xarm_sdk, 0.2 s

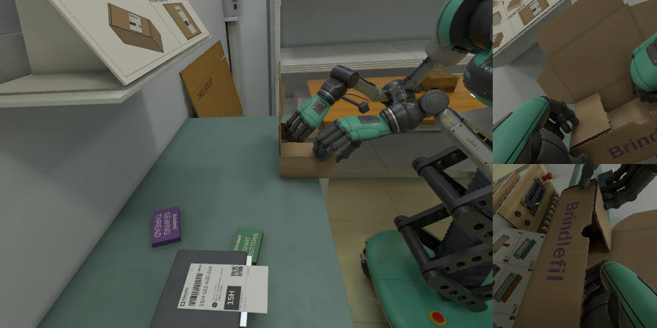R 539 -92 819, 52 -23 -82, 40 92 -1, 23, tips 14 26 124, 21 64 123, 4 64 125, -13 64 121, -28 64 109. L 474 80 864, 46 -6 -89, -89 -10 -45, 43, tips 16 -23 124, 21 -82 125, 1 -79 126, -13 -72 122, -27 -74 109. Base. Camera 604 647 1201, 11 -84 -54, -99 -9 -7
right.set_servo_cartesian([538.9, -91.7, 819.2, -179.6, 35.0, 156.7])
right.set_gripper_position(204)
right.move_thumb(14.4, 26.2, 124.0)
right.move_index(21.0, 64.4, 123.5)
right.move_middle(4.3, 64.1, 124.7)
right.move_ring(-12.5, 63.6, 121.3)
right.move_little(-28.2, 64.5, 109.2)
left.set_servo_cartesian([473.7, 80.3, 863.8, -153.2, -6.0, -86.5])
left.set_gripper_position(376)
left.move_thumb(15.9, -23.0, 124.1)
left.move_index(21.4, -81.9, 125.2)
left.move_middle(1.2, -79.1, 125.7)
left.move_ring(-12.9, -72.3, 122.0)
left.move_little(-27.4, -74.3, 109.4)
base.move(0.0, 0.0, 0.0)

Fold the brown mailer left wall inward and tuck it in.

right.set_servo_cartesian([540.0, -91.2, 830.4, -179.3, 34.8, 156.4])
right.set_gripper_position(244)
right.move_thumb(14.6, 27.9, 124.0)
right.move_index(21.3, 74.9, 124.8)
right.move_middle(4.3, 64.7, 124.7)
right.move_ring(-12.6, 64.1, 121.4)
right.move_little(-27.8, 66.8, 109.4)
left.set_servo_cartesian([474.8, 77.5, 854.7, -154.6, -5.7, -87.0])
left.set_gripper_position(242)
left.move_thumb(15.6, -27.2, 123.6)
left.move_index(20.7, -73.9, 124.7)
left.move_middle(4.3, -74.1, 124.9)
left.move_little(-27.4, -74.5, 109.4)
base.move(0.1, 0.0, 0.0)
